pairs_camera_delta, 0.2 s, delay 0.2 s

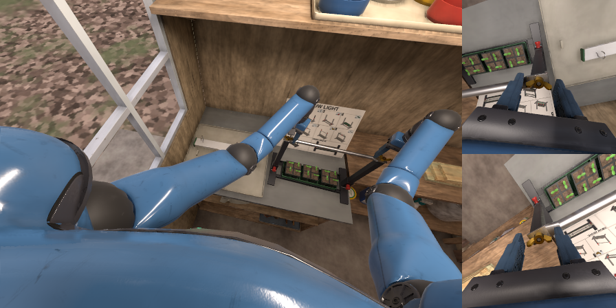R 640 16 721, 0 51 86, -81 -50 30, 52. L 258 -78 779, 0 51 86, -79 -52 31, 52. Base. Camera 952, 0 -51 -86

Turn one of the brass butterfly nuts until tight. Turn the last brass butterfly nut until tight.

R: position x=+0 y=+1 z=+0 rotation rx=-0.4 ry=-1.2 rz=-1.9 grip=-40 | L: position x=+0 y=+0 z=+0 rotation rx=+0.0 ry=-1.2 rz=-2.0 grip=-40
